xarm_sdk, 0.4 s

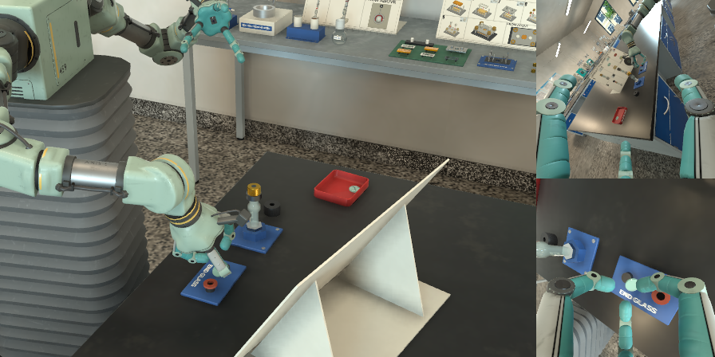R 545 -418 40, 25 40 -88, -39 -79 -47, 33, tips 0 -24 133, 21 12 132, -21 12 132. L 415 153 265, 30 -94 -19, -93 -24 -27, 142, tips 0 82 147, 71 -41 147, -71 -41 147. Base. Camera 794 -1396 785, -14 86 -50, 99 16 0
right.set_servo_cartesian([544.5, -418.4, 40.4, -151.9, -2.5, -27.4])
right.set_gripper_position(195)
right.move_thumb(0.0, -24.5, 132.6)
right.move_index(20.7, 12.2, 132.4)
right.move_middle(-21.3, 12.1, 132.4)
left.set_servo_cartesian([414.9, 152.7, 265.3, -126.1, -70.8, -127.8])
left.set_gripper_position(850)
left.move_thumb(0.0, 82.0, 146.6)
left.move_index(71.1, -41.0, 146.5)
left.move_middle(-71.1, -41.0, 146.5)
base.move(0.0, 0.0, 0.0)

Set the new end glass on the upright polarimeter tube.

right.set_servo_cartesian([545.0, -415.9, 40.9, -151.9, -2.5, -27.3])
right.set_gripper_position(199)
right.move_thumb(0.0, -24.3, 132.5)
right.move_index(20.9, 12.5, 132.5)
right.move_middle(-20.8, 12.4, 132.6)
left.set_servo_cartesian([415.0, 152.7, 265.3, -126.0, -70.8, -127.9])
base.move(0.0, 0.1, 0.0)
